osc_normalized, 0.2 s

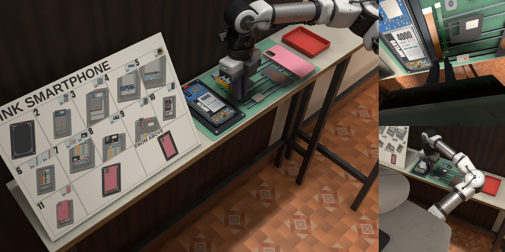R 665 200 48, -14 -1 -99, 10 -100 -1, 13. Base. Camera 94 782 783, 55 -40 -74, -58 -82 1

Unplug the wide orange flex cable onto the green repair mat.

[0.036, -0.290, -0.015, 0.000, 0.000, 0.000, 0.85, 0.000, 0.000, 0.000]
